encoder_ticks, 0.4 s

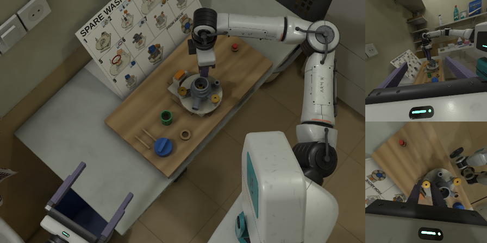R joints 115 62 -107 95 -78 94 169, 465 -365 139, 0 1 -100, -67 74 0, 31. L joints 39 38 -5 109 -60 76 -42, 432 108 328, 7 -100 -7, -99 -6 -9, 128. Torso joints 343. Camera 90 216 1493, 22 -28 -93, -81 -58 -2
3361,2751,825,3124,1165,3118,3972,31,2489,2481,1997,3289,1364,2909,1565,128,343

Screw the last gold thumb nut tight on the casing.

3348,2750,843,3122,1161,3125,3785,39,2489,2481,1997,3289,1364,2909,1565,128,342
